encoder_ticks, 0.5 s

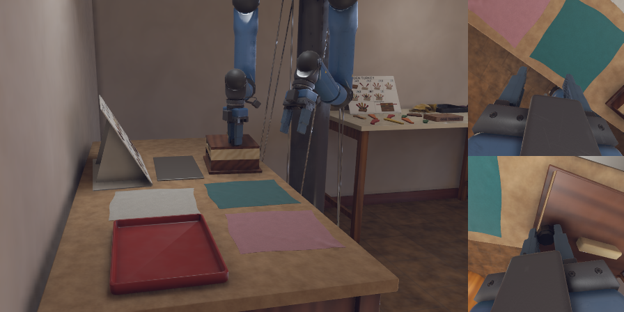R joints -32 -2 110 0 -107 47, 367 -37 121, 1 0 -100, -26 -97 -1, 28. L joints 6 -11 131 0 -94 -20, 439 250 209, 44 4 -90, -22 -96 -15, 64. Torso joints 802. Base. Camera 1623 965 460, -76 -61 -24, -63 78 1
1685,2023,3300,2048,826,2581,28,2111,1926,3536,2048,978,1818,64,802,0,0,2048

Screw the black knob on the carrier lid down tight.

1687,2019,3303,2053,828,3065,22,2111,1926,3536,2049,978,1818,64,802,0,0,2048
